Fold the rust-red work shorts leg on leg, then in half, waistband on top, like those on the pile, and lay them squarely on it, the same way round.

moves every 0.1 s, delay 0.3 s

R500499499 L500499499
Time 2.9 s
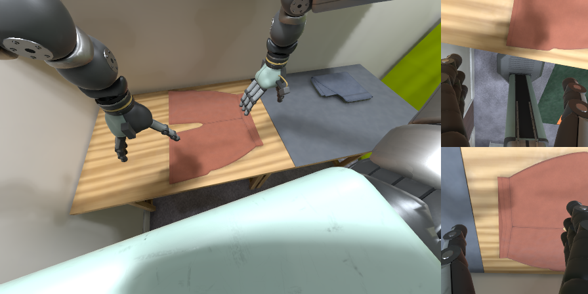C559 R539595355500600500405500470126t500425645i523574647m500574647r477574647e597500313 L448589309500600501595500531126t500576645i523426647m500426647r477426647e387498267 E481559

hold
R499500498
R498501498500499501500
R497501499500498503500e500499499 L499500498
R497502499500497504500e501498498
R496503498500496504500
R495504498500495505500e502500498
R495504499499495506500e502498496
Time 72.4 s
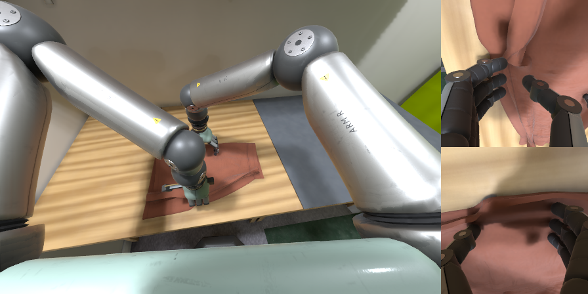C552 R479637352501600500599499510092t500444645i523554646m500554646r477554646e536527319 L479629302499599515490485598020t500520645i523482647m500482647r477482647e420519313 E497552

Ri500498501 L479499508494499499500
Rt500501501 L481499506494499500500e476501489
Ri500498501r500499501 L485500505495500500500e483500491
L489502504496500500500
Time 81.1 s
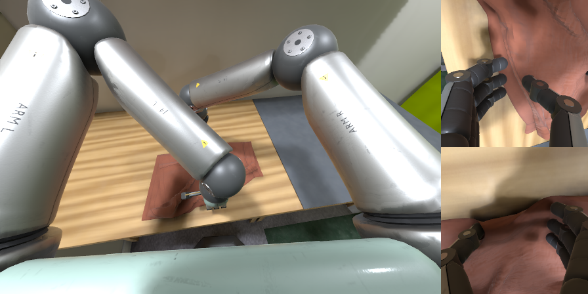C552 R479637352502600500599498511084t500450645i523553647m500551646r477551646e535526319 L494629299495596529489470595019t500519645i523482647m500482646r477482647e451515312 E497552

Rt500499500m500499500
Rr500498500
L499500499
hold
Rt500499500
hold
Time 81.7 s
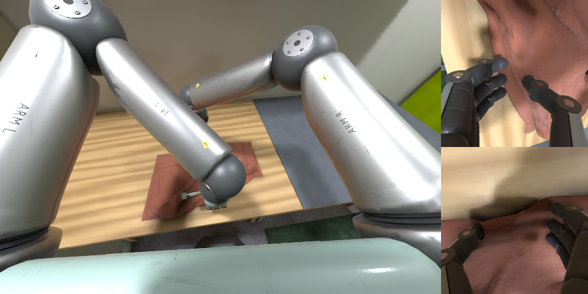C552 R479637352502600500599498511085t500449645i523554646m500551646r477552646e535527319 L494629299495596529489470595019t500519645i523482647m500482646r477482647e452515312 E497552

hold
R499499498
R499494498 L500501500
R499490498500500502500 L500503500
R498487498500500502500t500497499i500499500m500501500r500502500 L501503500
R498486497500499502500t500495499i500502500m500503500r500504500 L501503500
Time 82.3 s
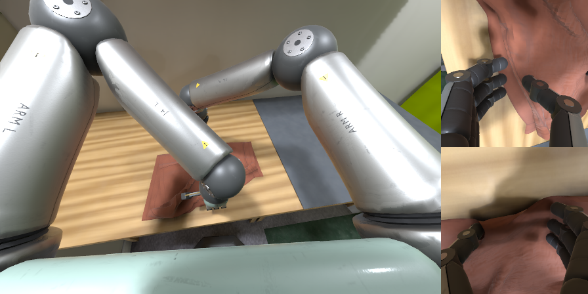C552 R479637352502600500599498511085t500449645i523553646m500551646r477551646e536526319 L494629299495596529489471595019t500519645i523482647m500482646r477482647e452516312 E497552

R498487496t500496500 L501504500501500499500
R496488496500500501500 L500504500
R494489494 L500504501
R491490490m500501500 L500505501
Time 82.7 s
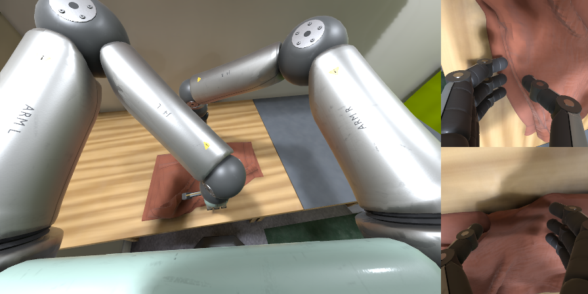C552 R478632351499600500599501512089t500446645i523553647m500552646r477553646e538522318 L495630300495596529489471595019t500519645i523482647m500482646r477482647e452517313 E497552

R488490487 L501505500
R485491484 L501504500501501500500
R484492481 L500504501
R483494479 L500504501
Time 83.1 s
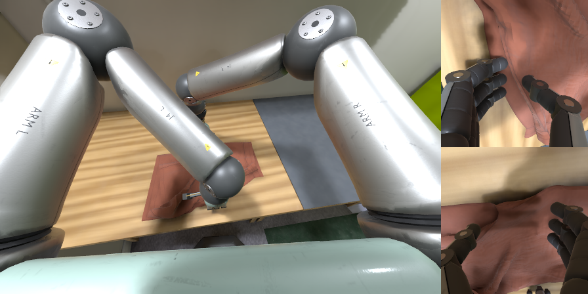C552 R475627348499600500599501511092t500444645i523554647m500554646r477554646e536520317 L495633300496595530489470595019t500519645i523482647m500482646r477482647e453519313 E497552

R483495480 L501503500
R484496481 L501502500
R486497483 L500502500
R492498490 L500501499
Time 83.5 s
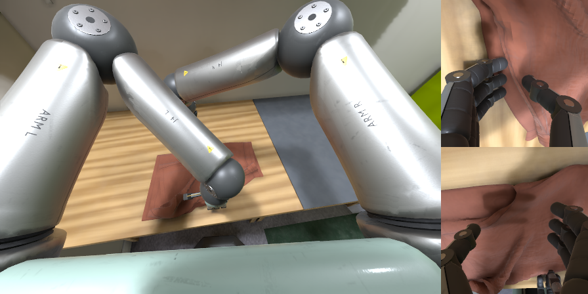C552 R468624341499600500599501511092t500444645i523554647m500554646r477554646e532519315 L495635301496595530489469595019t500519645i523482647m500482646r477482647e453520314 E497552

hold
hold
hold
hold
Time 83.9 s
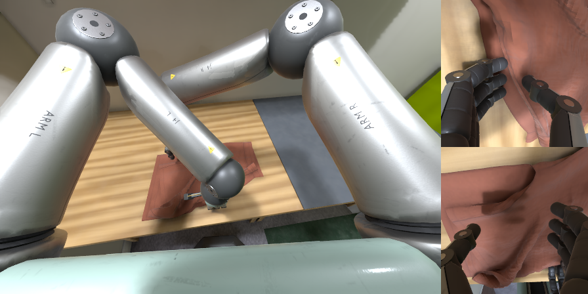C552 R463624335499600500599501511092t500444645i523554647m500554646r477554646e530518314 L495635301496595530490469595019t500519645i523482647m500482646r477482647e453521314 E497552

L500501499
hold
L501502499
L501502499
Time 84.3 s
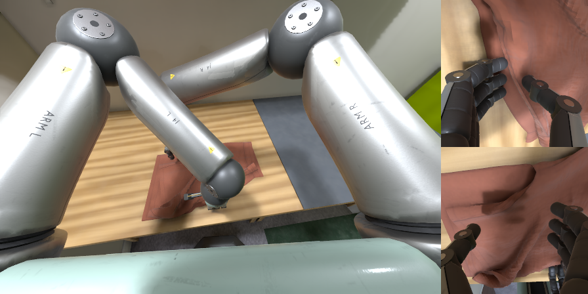C552 R463623336499600500599501511092t500444645i523554647m500554646r477554646e530518314 L495635301496595530490469595019t500519645i523482647m500482646r477482647e453521314 E497552

L500502499
Lr500499500
Lm500499501
Li500498500r500498500
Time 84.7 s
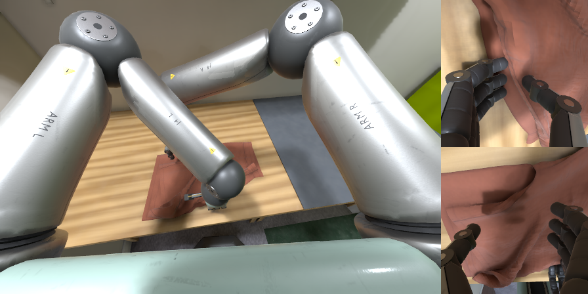C552 R463623336499600500599501511092t500444645i523554647m500554646r477554646e530518314 L495636301496595530490469595018t500519645i523483646m500483646r477483646e454522314 E497552

hold
Li500498501m500498501
Li500498501r500498501
Lr500497501
R499501497 Li500497501m500497501
R498503493 L500502500
R498506489
R498508488499500500500 L500501500
R498509489 Lm500497501
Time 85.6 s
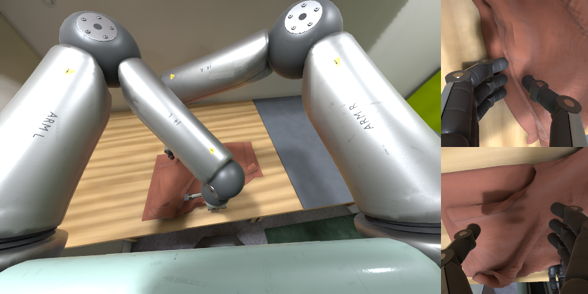C552 R463624335499600500599501511092t500444645i523554647m500554646r477554646e529519315 L495636301496595530490469595018t500519645i523483646m500483646r477483646e454522314 E497552

R498510490500500499500 Lm500496502r500497502
R499510492 Li500497502
R500511495
R501511497 Lr500497501
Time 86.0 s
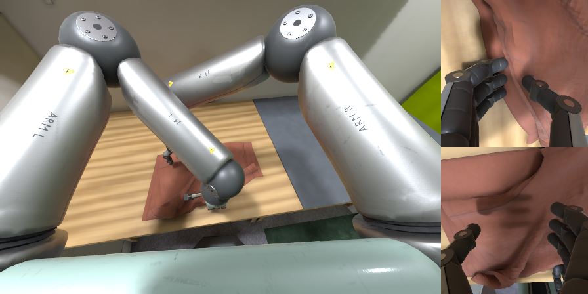C552 R462628330499600499599501512092t500444645i523554647m500554646r477554646e528521315 L495636301496595530490470595018t500519645i523483646m500483646r477483646e453522314 E497552

R501510498 Li500497501
R500509498
R500508498 L500501499r500496501
R501505499
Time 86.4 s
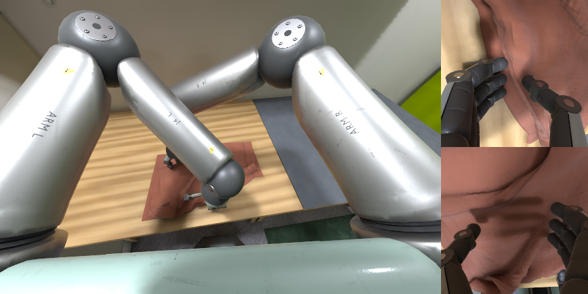C552 R462633329500600500599500512092t500444645i523554647m500554646r477554646e527524316 L495636302496595530490470595019t500519645i523482647m500482647r477482647e453521314 E497552

hold
hold
Li500497500
hold
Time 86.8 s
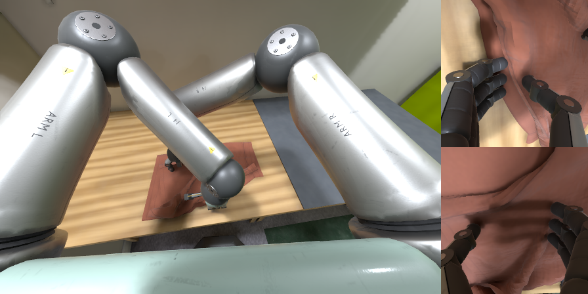C552 R462636328500600500599500512092t500444645i523554647m500554646r477554646e526526316 L495636301496595530490469595019t500519645i523482647m500482647r477482647e453521314 E497552

R500500499 Lm500497500r500497500
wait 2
R501500499 Lm500497501
R501500500 Li500498501r500498501
R500500503
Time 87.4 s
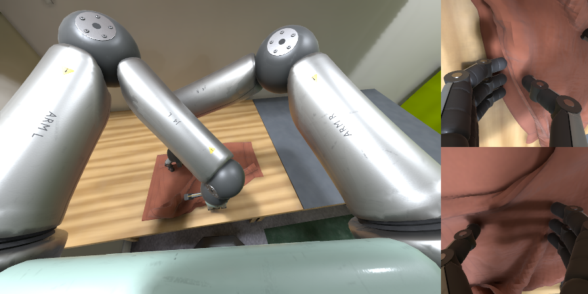C552 R462636328500600500599500512092t500444645i523554647m500554646r477554646e526526316 L495636301496595530490469595019t500519645i523481646m500482646r477481646e454521314 E497552

R500500504 L500502499
R499501505
R499500505 Li500498501r500498501
R500500505 L500501499
R500500505 Li500498501r500498501
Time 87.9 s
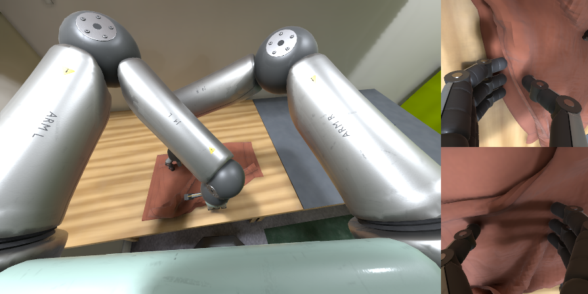C552 R461636330500600500599500512092t500444645i523554647m500554646r477554646e526526316 L495636302496595530490469595019t500519645i523482646m500482646r477482646e454522314 E497552

R499500505
R499500505 L500502499
R500501505
R500501505
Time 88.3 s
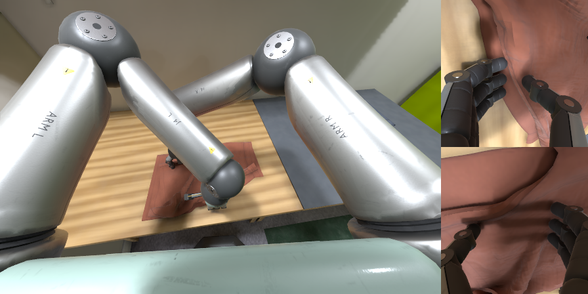C552 R461636333500600500599500511092t500444645i523554647m500554646r477554646e525527316 L495636301496595530490469595019t500519645i523482647m500482646r477482647e453521314 E497552

R500501505 L500501499i500498501
R500500505r500500501
R500500505
R500500506m500501501 L500502499r500498501
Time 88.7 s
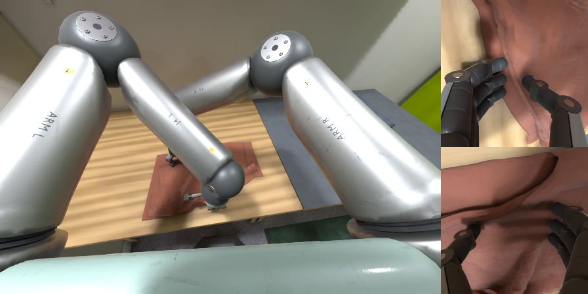C552 R461637335500600500599500511092t500444645i523554647m500554646r477554646e524528316 L495636301496595530490469595019t500519645i523482647m500482646r477482647e454522314 E497552

R500500505i500501500
R500500505 Lm500497502
R500500505
R499500506r500499500 L500501500
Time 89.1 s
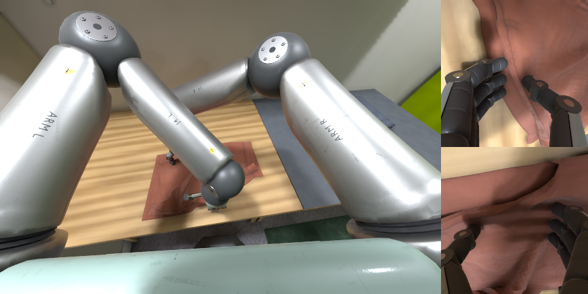C552 R461637338500600499599500511093t500444645i523554647m500555647r477555647e524528316 L495636301496595530490469595019t500519645i523482647m500482646r477482647e454522314 E497552

R499500506m500499500
R500500505
R500500505
R500500505
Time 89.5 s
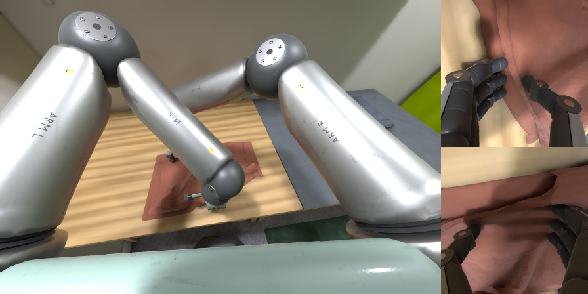C552 R460637340500600499599500511093t500444645i523555647m500555647r477554647e523529315 L495636302496595530490469595019t500519645i523482647m500482647r477482647e453522314 E497552

R499500505m500499499r500500499 Lm500496501
R499500505
R500500503
Ri500499500
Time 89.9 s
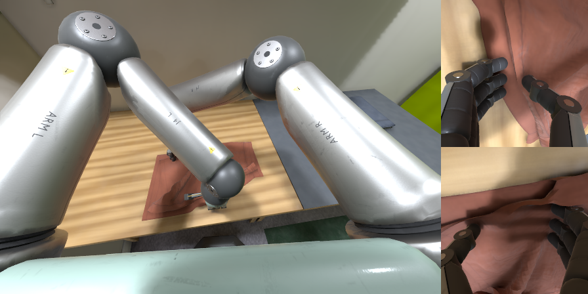C552 R460637342500600499599500511093t500444645i523555647m500554647r477554647e522529315 L495636302496595530490469595019t500519645i523482647m500482647r477482647e453522314 E497552

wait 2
Rr500500501
Rm500501501
R500500502i500500501
R500500504
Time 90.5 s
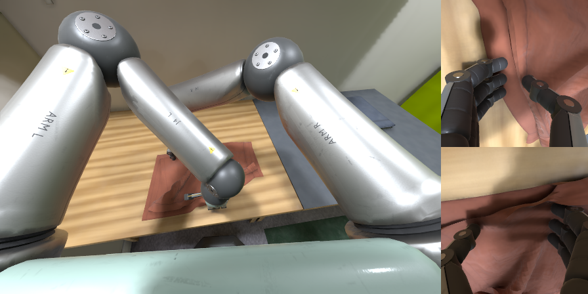C552 R460637343500600500599500511092t500444645i523554646m500553646r477554646e522529315 L495636302496595530490469595019t500519645i523482647m500482647r477482647e453522314 E497552

R500500504 Lm500496500
R500500505
R500500506
R500500505 Lm500497501
R499500505
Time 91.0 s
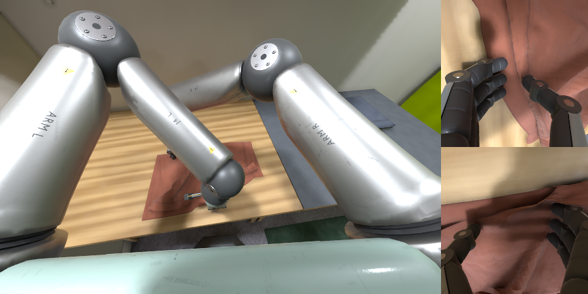C552 R460637345500600499599500511093t500444645i523554647m500555647r477554647e521530315 L495636302496595530490469595019t500519645i523482647m500482646r477482647e453522314 E497552

R499500505i500500499r500499500 Lm500498501
R500500505
R500500504
R500500502m500500499
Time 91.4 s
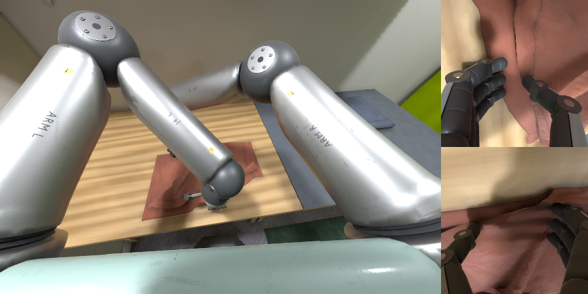C552 R459637347500600499599500511093t500444645i523554647m500555647r477555647e520531314 L495636302496595530490469595020t500519645i523482647m500481646r477482647e453522314 E497552

R500500501 Lm500498501
Li500498500r500498500
Lm500499501
Rm500499500
